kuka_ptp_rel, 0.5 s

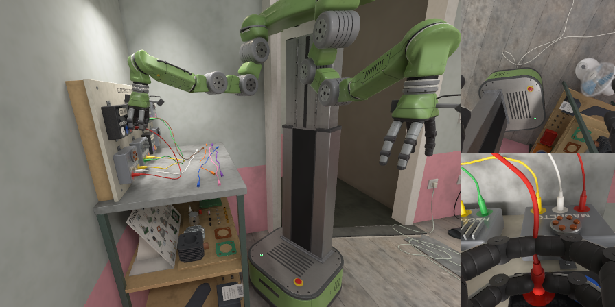R joints 6 23 60 28 38 -124 -23, 657 -282 1080, 19 -12 -97, 51 86 0, 0, tips 18 -7 129, 18 3 130, -18 10 130, -18 -11 130. L joints 61 -44 92 67 115 154 -134, 237 481 1019, 0 -1 -100, 99 -14 0, 126, tips 18 74 147, 18 -74 147, -18 -74 147, -18 74 147. Torso joints 796. Base. Camera 876 598 1199, -58 -76 -28, -78 62 -7

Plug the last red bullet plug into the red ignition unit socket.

R: PTP_REL {A1 -0.23, A2 -2.89, A3 2.27, A4 1.13, A5 0.39, A6 -0.74, A7 0.61}
R: SET_thumb({thumb_x 0.0, thumb_y -10.3, thumb_z 7.2})
R: SET_index({index_x 0.0, index_y 14.7, index_z 12.8})
R: SET_middle({middle_x 0.0, middle_y 11.6, middle_z 10.5})
R: SET_ring({ring_x 0.0, ring_y -11.4, ring_z 10.3})
L: PTP_REL {A1 0.19, A2 -0.19, A3 0.07, A4 0.14, A5 0.07, A6 -0.01, A7 -0.16}
